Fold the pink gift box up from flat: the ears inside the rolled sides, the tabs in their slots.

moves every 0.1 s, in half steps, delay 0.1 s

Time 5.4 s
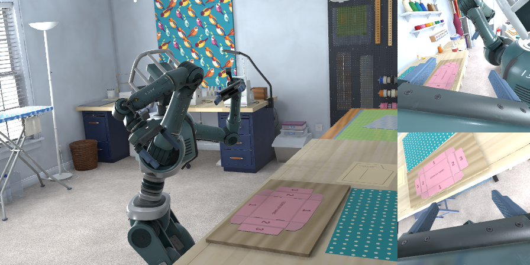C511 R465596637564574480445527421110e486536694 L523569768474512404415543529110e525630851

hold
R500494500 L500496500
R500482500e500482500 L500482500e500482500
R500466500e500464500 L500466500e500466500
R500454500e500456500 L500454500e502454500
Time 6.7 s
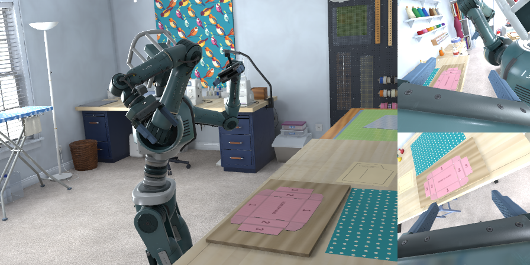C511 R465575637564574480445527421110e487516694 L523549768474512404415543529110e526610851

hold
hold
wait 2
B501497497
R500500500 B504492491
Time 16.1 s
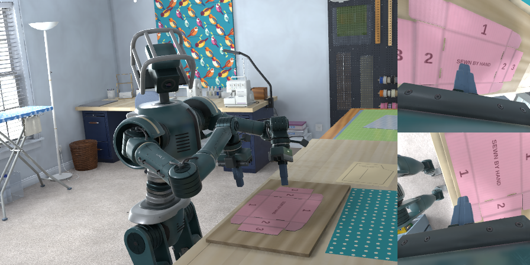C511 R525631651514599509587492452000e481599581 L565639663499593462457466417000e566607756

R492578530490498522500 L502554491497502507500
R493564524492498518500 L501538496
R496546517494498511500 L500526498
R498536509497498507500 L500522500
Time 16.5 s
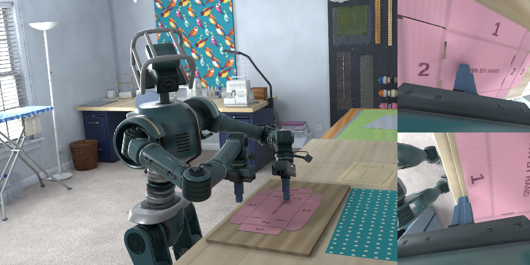C511 R523647657499600502589502454000e488605589 L565650662495592461457463418000e564613757

R498528502 L500524500
R500516500 L500524500
hold
hold
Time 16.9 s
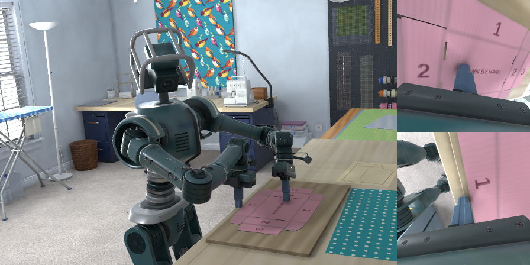C511 R523651657497600501589503454000e489608591 L565651662496591460457462418000e563614757

R513506493 L500528500
R520504490 L500532500
R520498490
R513490493 L500534500
R517472492
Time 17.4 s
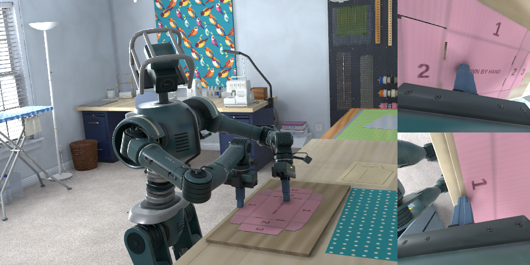C511 R524651657496600501589504454000e489608591 L565651662496591459457462418000e563614757

R517460492e509464494
R502484502e504464489
R484518510
R485532507
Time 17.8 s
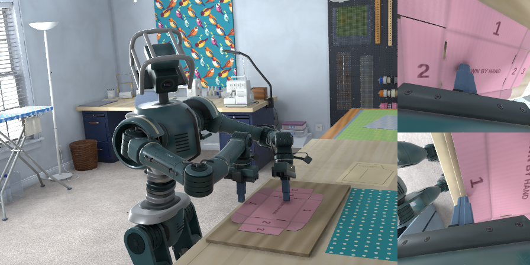C511 R525647657496600501589504454000e491602590 L565651662496591459457462418000e563614757

R500530500
R516516490
R524502487
R524494487
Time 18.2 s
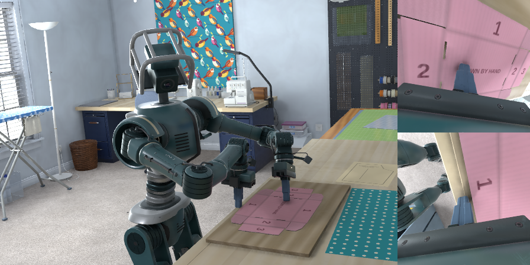C511 R523651658497600501589504454000e490604590 L565651662496591459457462418000e563614757

R515484493
R519474492498502492500
R522470489495502487500
R530468485493500485500
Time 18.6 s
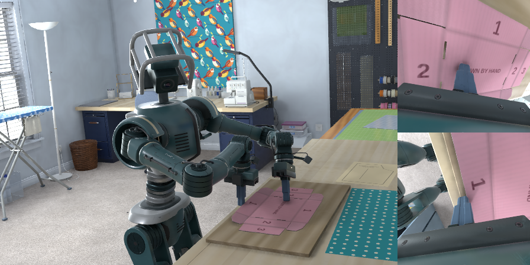C511 R525648656498600501589503454000e490602589 L565651662496591459457462418000e563614757

R535472484493500485500
R539480481492500481500
R544488478489500476500
R550500475487502476500
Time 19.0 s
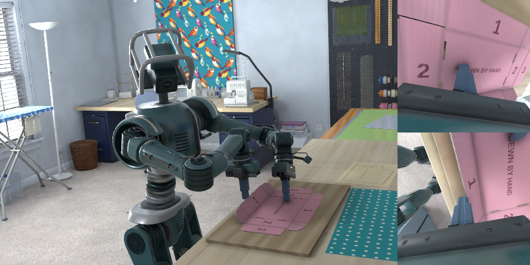C511 R530642654509600496589490455000e491598589 L565651662496591459457462418000e563614757

R548506475490502480500
R542512479492500481500
R537516480493500485500
R529520484494500491500
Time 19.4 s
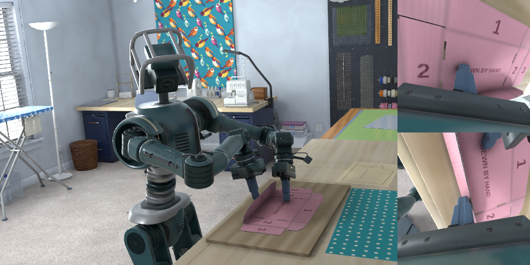C511 R539642649525596488585472456000e491596589 L565651662496591459457462418000e563614757

R519516486494502493500
R503492487500502498500
R492464483503500505500
R504452469504500507500
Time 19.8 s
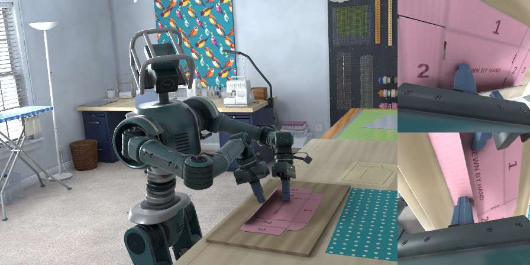C511 R542643647529594485584467456000e490597588 L565651662496591459457461418000e563614757

R521458455504500509500
R544474446506500511500
R560492444506500511500
R571502450506500511500
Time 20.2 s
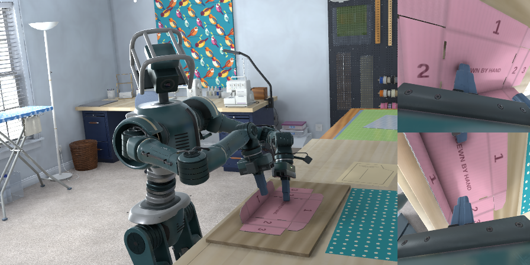C511 R546634638523597488586474455000e487592585 L565651662496591459457462418000e563614757

R577508459506500509500
R581516468506500509500
R585522476506500509500
R584530482506500509500
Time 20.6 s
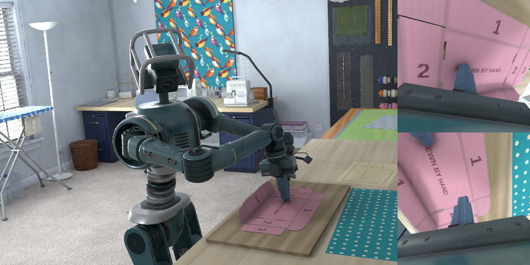C511 R561636629515599492587483454000e492591589 L565651662496591459457462418000e563614757

R579538487504500509500
R572546491504500509500
R564548494504500507500
R550542495503498505500
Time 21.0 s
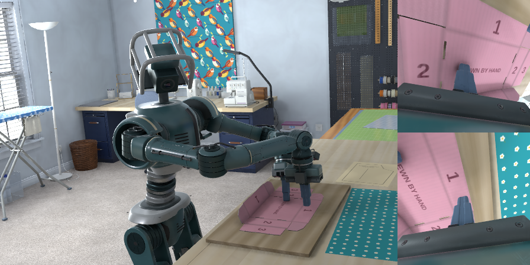C511 R578643625507600496588492454000e503593602 L565651662496591459457462418000e563614757

R538538496503498505500
R522534499
R510532500
R503520497
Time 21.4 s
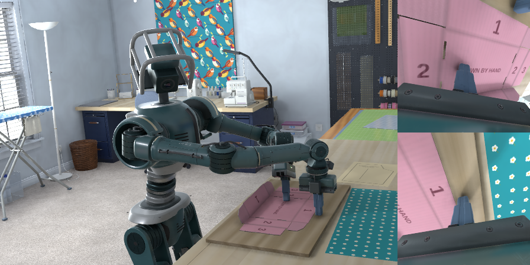C511 R585650625503600499589497454000e510595614 L565651662496591459457461418000e563614757

hold
hold
R491512506
R483504514500496500500
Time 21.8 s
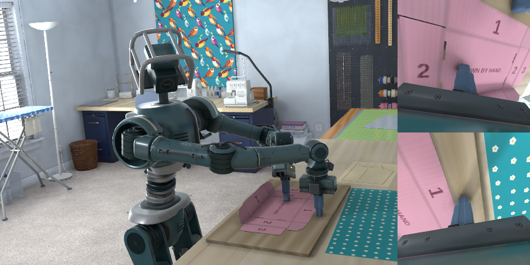C511 R585651625503600498589496454000e510595614 L565651662496591459457462418000e563614757

R484498514
R495490505
R495472505
R493462506
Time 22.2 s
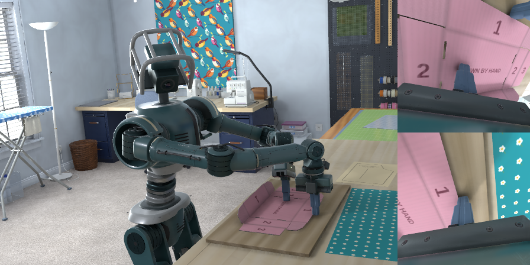C511 R583650627504600497590495456000e508595610 L565651662495591459457462418000e563614757

R510488500
R527522490
R522536489
R507532496
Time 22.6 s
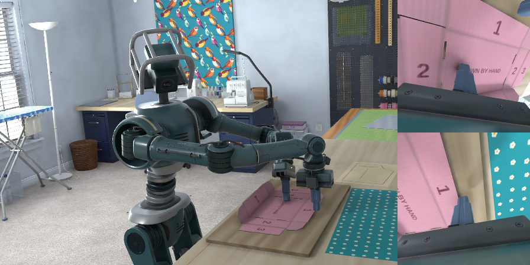C511 R584647626503600498590496456000e509593613 L565651662496591459457462418000e563614757

R493518504
R483504508
R487494505
R494484501
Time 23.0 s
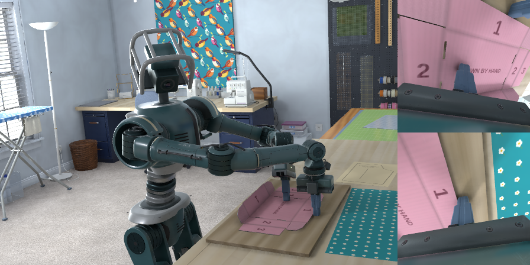C511 R583651627504600498590496456000e508595611 L565651662496591459457462418000e563614757

R491476504504500507500
R487470507507500513500
R484470512507498515500
R479472515507498513500
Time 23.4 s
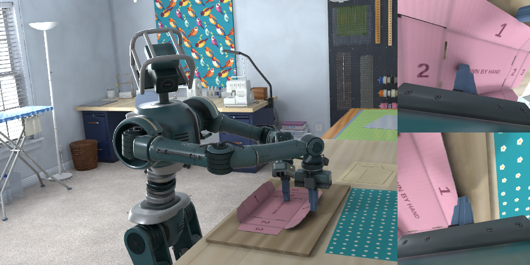C511 R581646628500600500589500455000e508593610 L565651662495591459457462418000e563614757

R471478516506500511500
R465486520
R461498521504498507500
R459506521504498507500
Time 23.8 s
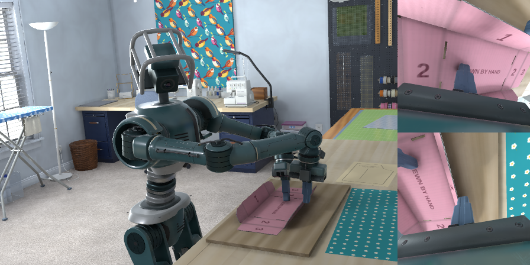C511 R575640631494600503589507455000e507591607 L565651662495591459457462418000e563614757

R465512518504500507500
R468516515
R476520511501500506500
R484520503
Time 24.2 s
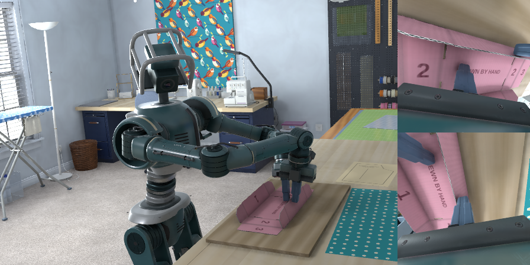C511 R567641635490599505589511456000e503594603 L565651662496591459457462418000e563614757

R506502482501500494500
R526486458501502484500
R534482438499504476500
R531492426498502472500
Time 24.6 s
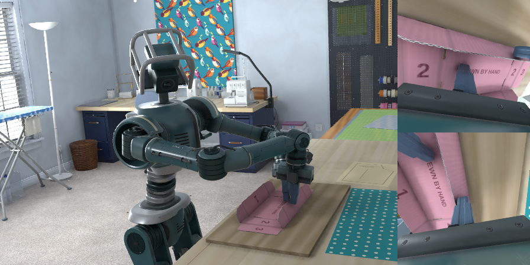C511 R567641632495600506589507456000e501594599 L565651662496591459457461418000e563614757

R523504415498502470500
R512516412498504470500
R499522418498504470500
R487524429498502472500
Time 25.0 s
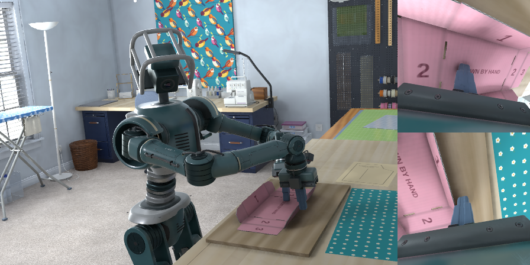C511 R571641614518598504588486454000e491595588 L565651662496591459457462418000e563614757

R482522445497502478500
R484518463499502486500
R492510481
R500504492500500498500
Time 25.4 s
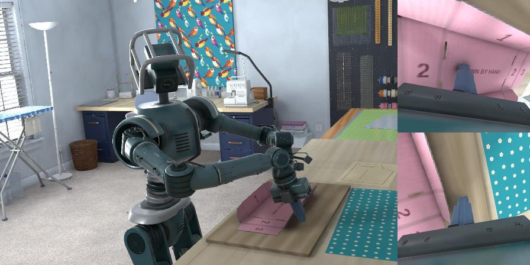C511 R568645602535594502583470453000e477599579 L565651662496591459457462418000e563614757

hold
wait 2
R504504499
R506506499
R507508496
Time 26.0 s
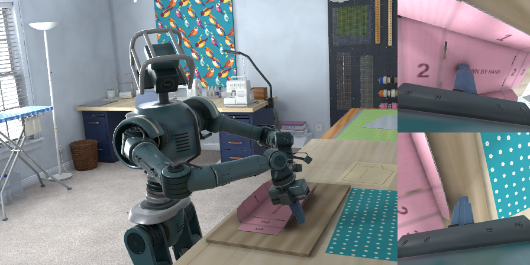C511 R567645602536593502583469453000e476599578 L565651662496591459457462418000e563614757

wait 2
R504504499
hold
R500504498
R474506502500504500500
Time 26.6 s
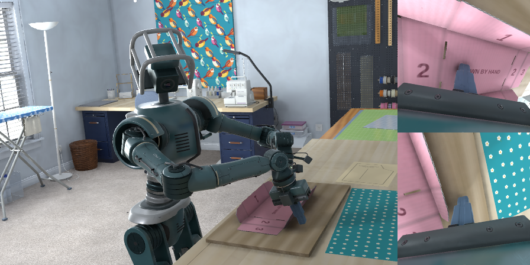C511 R568646602536593502583469453000e476599579 L565651662496591459457462418000e563614757

R444504508500506500500
R435488532500504502500
R441472560
R472472578
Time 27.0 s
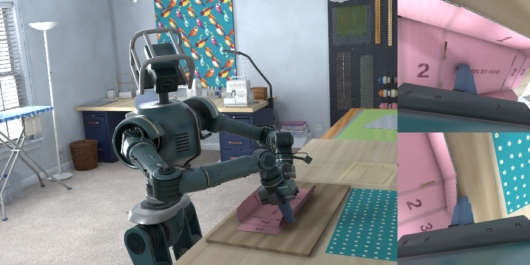C511 R558645605536593501581469451000e469599575 L565651662496591459457462418000e563614757

R503482581
R534498571
R553512554
R555520529
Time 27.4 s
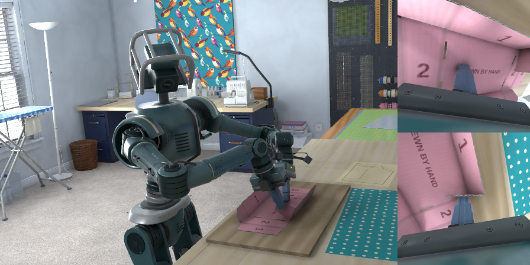C511 R556640622536593501581469451000e475598578 L565651662496591459457462418000e563614757

R547518510
R522496506502500502500
R492468510505500503500
R463458510505498503500
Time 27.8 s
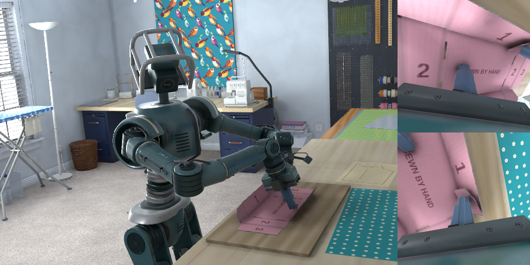C511 R565642627535594501582470450000e483599583 L565651662495591459457462418000e563614757

R444466508505498503500
R432478506505498505500
R423486504508498507500
R420492501508498507500
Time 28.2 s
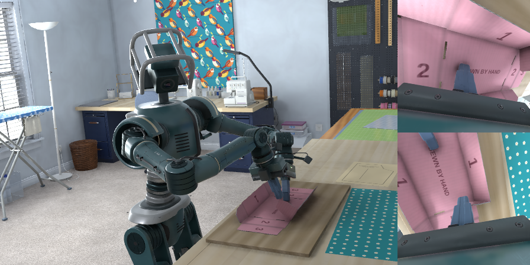C511 R553634629533594505583474450000e477596579 L565651662496591459457462418000e563614757

R420496499507498505500
R420500499507498505500
R418504497506498507500
R420508497506498507500
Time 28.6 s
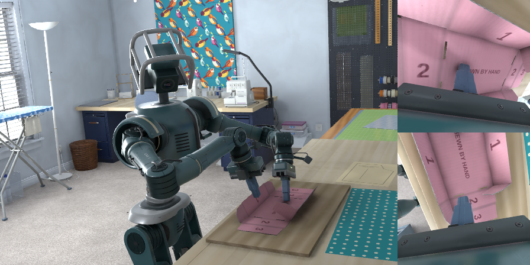C511 R534632629530595510584479450000e464596573 L565651662496591459457462418000e563614757

R423514494508498507500
R437530493508500507500
R455546491506500507500
R486554493505498505500
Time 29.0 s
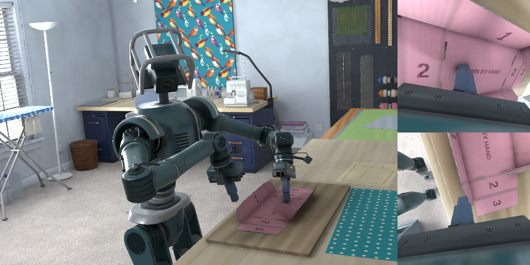C511 R517635629526595515585485450000e449597569 L565651662496591459457462418000e563614757

R515552493505498503500
R533532483
R544508474502500502500
R561488479
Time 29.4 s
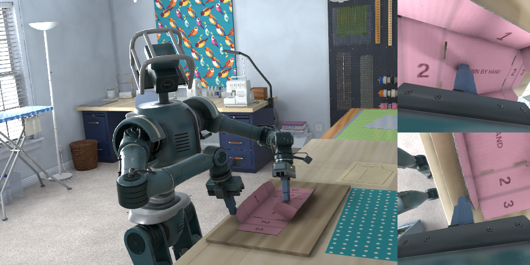C511 R518645627524595518586488451000e446600570 L565651662496591459457462418000e563614757

R576478492
R575480517e575496515
R562488540
R541498557
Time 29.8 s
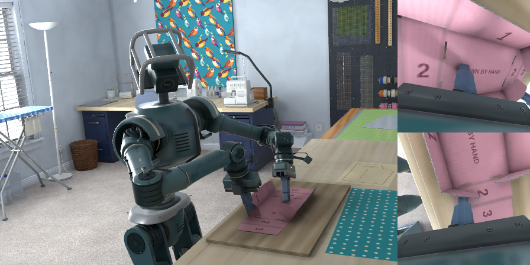C511 R532641626523595519586489451000e458600572 L565651662496591459457462418000e563614757

R522510565
R502514557
R487514544
R494490520510500498500
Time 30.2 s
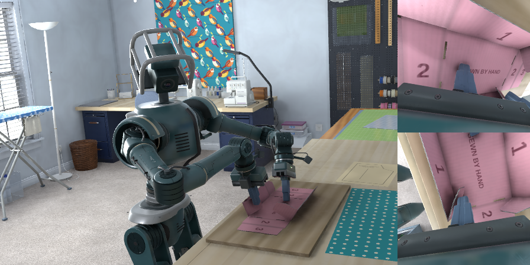C511 R537642639524595519586488451000e470602576 L565651662495591459457461418000e563614757

R511460502521498493540
R523458491527498490540
R528472488528498490540
R532484487528498490540
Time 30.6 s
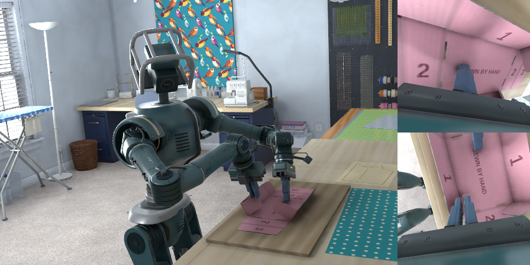C511 R537636642528591531586491450011e467602575 L565651662496591459457462418000e563614757

R535492491528496490540
R536504494528496490540
R536514494528498490540
R532520497528498490540
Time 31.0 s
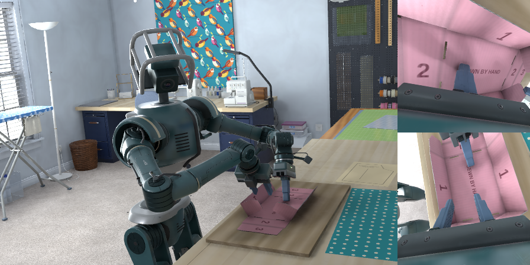C511 R544634640533580550587495451047e462606574 L565651662496591459457462418000e563614757

R528522498528498488540
R526524498526498488536
R526524498525500491500
R522522499525498491500
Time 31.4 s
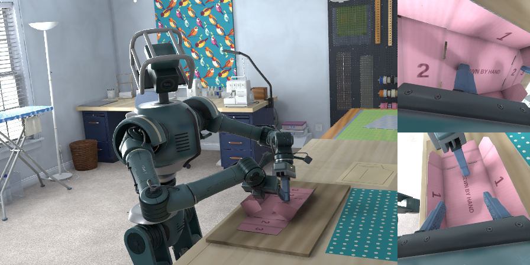C511 R549638640538565566588497452083e459614576 L565651662496591459457462418000e563614757

R518522500521498491500
R515526501511500496500
R509532502
R504530501
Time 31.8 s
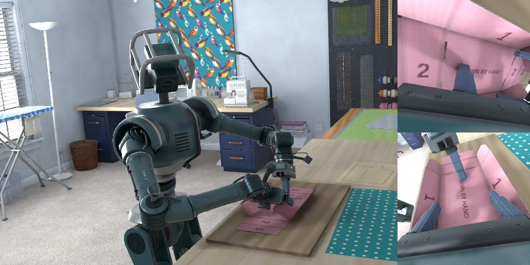C511 R553643640540552575588499453101e458621579 L565651662496591459457462418000e563614757

R504532499500500502485 L500532500
R502534502 L502516500
R502534502502500502474 L505496503504500501500
R500532500 L515464513505500495500
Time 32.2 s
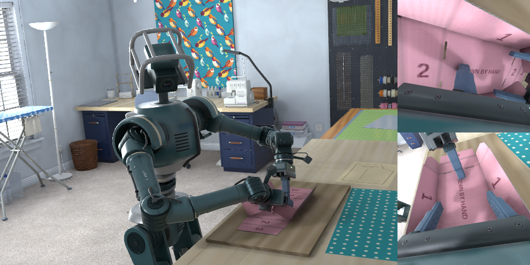C511 R554645641541553574588498453087e459622580 L565651662496591460457462418000e563614757

R500530500505500503477 L530436526507498486500
R501530504 L547436529508496482500
R501530504507498503478 L563454525508496482500
R501532504507498503500 L578472522508496482500
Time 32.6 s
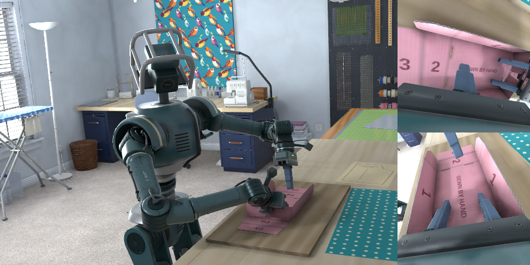C511 R554647641541554573588498452055e459622580 L571640666504593464455469416000e565608758

R500530502507500503479 L586486518508496482500
R500528502 L572496513505498485500
R497530503 L551500508504498489500
L527502502
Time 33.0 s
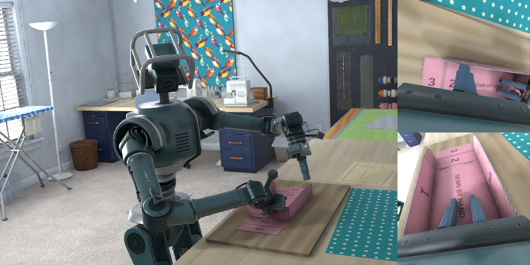C511 R555649641541554573588497453025e459623581 L587636671517594469454480414000e567603759

hold
hold
hold
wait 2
L503504497
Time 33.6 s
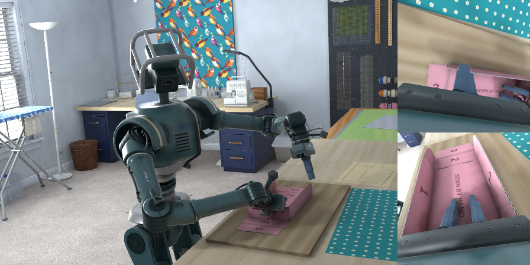C511 R555649641541554574588497453024e459623581 L590636671519593470454481413000e567603759

hold
hold
hold
R495530505 L511512502
R495532505 L519524504
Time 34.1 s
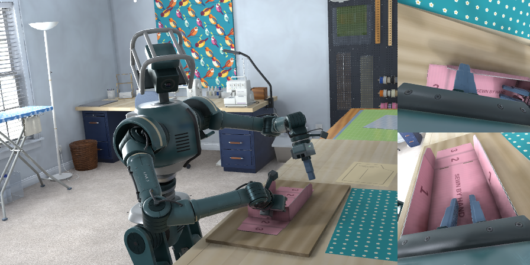C511 R555649641541554574588498453024e459623581 L590636671519593470454481413000e567603759

L515534503
L504538501
L484534510
L466528522
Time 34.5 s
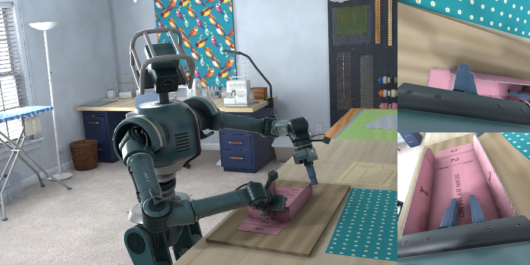C511 R555649641541553574588497453024e459623581 L593642672519593470454481413000e566605760

L449520519
L438514507
L437508485
L441506465
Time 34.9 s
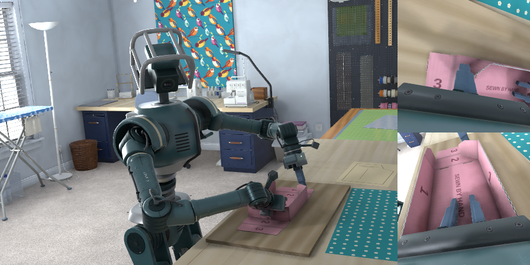C511 R555649641541553574588497453024e459623581 L582646676519593470454481413000e564608766

L457504452
L470504445
L482504445
L499496457
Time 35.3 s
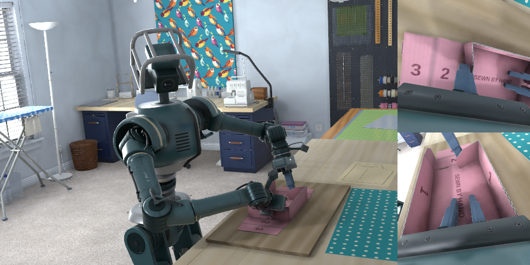C511 R555649641541553574588498453024e459623581 L572647667520593470454482413000e565610757

R495532503505500503500 L494478481498500502500
L483460506499500504500
L474456530499502506500
L469462547499502506500
